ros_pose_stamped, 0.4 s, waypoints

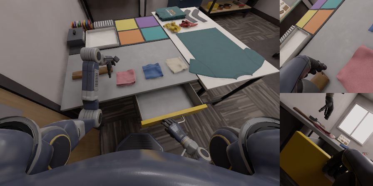R 225 -167 698, 46 34 -82, 69 45 57, 38, tips 15 20 124, 21 73 126, 4 74 125, -12 73 122, -27 76 109. L 573 194 873, 0 0 -100, -100 9 0, 96, tips 15 12 123, 21 -102 125, 4 -106 125, -12 -107 122, -28 -101 104. Base. Head 0 60. Camera 98 -1 1371, 50 0 -87, 0 -100 0
right_pose: {position: {x: 0.2255, y: -0.1668, z: 0.6979}, orientation: {x: 0.450, y: 0.840, z: 0.273, w: 0.129}}
right_gripper: {position: 0.0380}
right_thumb: {thumb_x: 0.0152, thumb_y: 0.0204, thumb_z: 0.1242}
right_index: {index_x: 0.0214, index_y: 0.0730, index_z: 0.1255}
right_middle: {middle_x: 0.0040, middle_y: 0.0738, middle_z: 0.1252}
right_ring: {ring_x: -0.0117, ring_y: 0.0729, ring_z: 0.1216}
right_little: {little_x: -0.0273, little_y: 0.0758, little_z: 0.1091}
left_pose: {position: {x: 0.5726, y: 0.1945, z: 0.8726}, orientation: {x: 0.676, y: -0.737, z: -0.001, w: 0.001}}
left_gripper: {position: 0.0960}
left_thumb: {thumb_x: 0.0148, thumb_y: 0.0122, thumb_z: 0.1230}
left_index: {index_x: 0.0209, index_y: -0.1017, index_z: 0.1255}
left_middle: {middle_x: 0.0037, middle_y: -0.1061, middle_z: 0.1253}
left_ring: {ring_x: -0.0121, ring_y: -0.1068, ring_z: 0.1216}
left_little: {little_x: -0.0276, little_y: -0.1015, little_z: 0.1038}
base: {forward: 0.0000, left: 0.0000, turn_left: 0.000}
head: {pan: 0.002, tilt: 1.048}

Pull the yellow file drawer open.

right_pose: {position: {x: 0.2264, y: -0.1658, z: 0.6980}, orientation: {x: 0.449, y: 0.841, z: 0.272, w: 0.129}}
right_gripper: {position: 0.0384}
right_thumb: {thumb_x: 0.0154, thumb_y: 0.0205, thumb_z: 0.1243}
right_index: {index_x: 0.0214, index_y: 0.0731, index_z: 0.1255}
right_middle: {middle_x: 0.0042, middle_y: 0.0739, middle_z: 0.1262}
right_ring: {ring_x: -0.0127, ring_y: 0.0758, ring_z: 0.1217}
right_little: {little_x: -0.0279, little_y: 0.0753, little_z: 0.1088}
left_pose: {position: {x: 0.5728, y: 0.1950, z: 0.8723}, orientation: {x: 0.676, y: -0.737, z: 0.000, w: 0.001}}
left_thumb: {thumb_x: 0.0148, thumb_y: 0.0126, thumb_z: 0.1229}
left_index: {index_x: 0.0210, index_y: -0.1055, index_z: 0.1240}
left_middle: {middle_x: 0.0036, middle_y: -0.1061, middle_z: 0.1253}
left_ring: {ring_x: -0.0121, ring_y: -0.1070, ring_z: 0.1216}
left_little: {little_x: -0.0281, little_y: -0.1042, little_z: 0.1021}
base: {forward: 0.0019, left: 0.0058, turn_left: 0.033}
head: {pan: 0.004, tilt: 1.047}
